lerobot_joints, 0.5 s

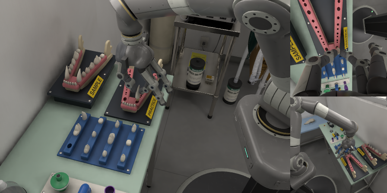R joints -39 35 -73 114 12 80 131, 469 -141 112, -12 5 -99, -90 42 13, 4, tips 0 -15 176, 30 98 175, 0 13 178, -30 98 175. Torso joints 705. Base. Camera 480 554 746, -4 -72 -70, -100 1 5
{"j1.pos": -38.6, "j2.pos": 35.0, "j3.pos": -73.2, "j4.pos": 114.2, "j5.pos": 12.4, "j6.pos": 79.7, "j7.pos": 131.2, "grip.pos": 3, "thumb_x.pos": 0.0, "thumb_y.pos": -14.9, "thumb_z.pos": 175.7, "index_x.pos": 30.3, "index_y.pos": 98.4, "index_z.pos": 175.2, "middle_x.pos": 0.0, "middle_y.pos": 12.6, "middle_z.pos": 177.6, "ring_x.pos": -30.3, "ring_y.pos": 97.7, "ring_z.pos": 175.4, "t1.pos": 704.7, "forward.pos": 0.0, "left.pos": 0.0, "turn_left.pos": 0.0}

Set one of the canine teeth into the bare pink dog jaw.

{"j1.pos": -39.4, "j2.pos": 35.0, "j3.pos": -73.5, "j4.pos": 116.2, "j5.pos": 15.3, "j6.pos": 76.1, "j7.pos": 131.2, "grip.pos": 0, "thumb_x.pos": 0.0, "thumb_y.pos": -6.7, "thumb_z.pos": 171.7, "index_x.pos": 30.3, "index_y.pos": 98.0, "index_z.pos": 175.4, "middle_x.pos": 0.0, "middle_y.pos": -0.3, "middle_z.pos": 172.0, "ring_x.pos": -30.3, "ring_y.pos": 97.3, "ring_z.pos": 175.6, "t1.pos": 704.7, "forward.pos": 0.2, "left.pos": 0.0, "turn_left.pos": 0.0}
